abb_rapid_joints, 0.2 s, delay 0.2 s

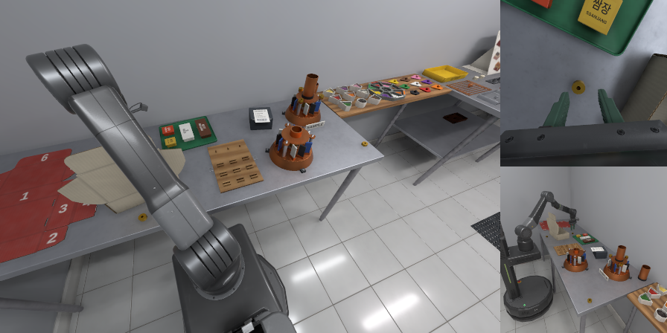R joints -20 52 60 0 68 83, 671 149 76, 0 -1 -100, -89 -45 0, 44. Torso joints 418. Base. Head -26 49. Camera -98 -32 636, 58 -28 -76, -43 -90 0
MoveAbsJ [-19.7,52.2,59.8,-0.3,68.2,83.0], vmax, fine, tool0;
g_MoveTo 43.5;
Set_torso [417.8];
Set_base [0.0,0.0,0.0];
Set_head [-25.8,49.5];

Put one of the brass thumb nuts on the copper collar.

MoveAbsJ [-20.5,54.8,58.6,0.0,66.5,83.0], vmax, fine, tool0;
